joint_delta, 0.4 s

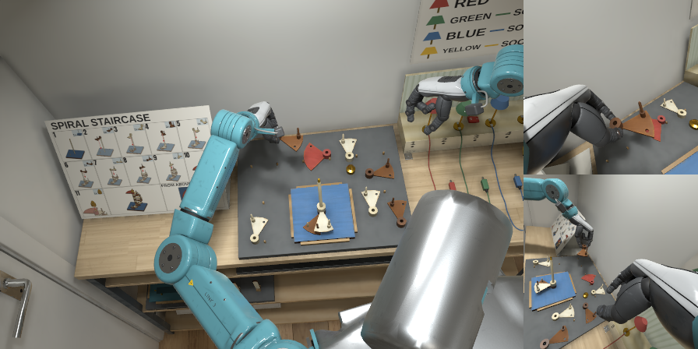R joints 106 58 -81 111 96 -61 36, 501 -163 1082, -14 31 -94, 91 42 0, 16, tips 15 25 124, 16 69 125, 7 43 74. L joints 81 31 -60 79 66 -66 33, 647 129 985, -6 -28 -96, -97 24 -1, 7, tips 15 -31 124, 15 -60 126, 7 -44 64. Torso joints 271. Base. Camera -28 191 1953, 51 0 -86, -24 -96 -14

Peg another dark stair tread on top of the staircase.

R500500500500499500500501t500500500i501500500m500501500 L515540540639620418419493t501485496i502515495m500500499 B500500500
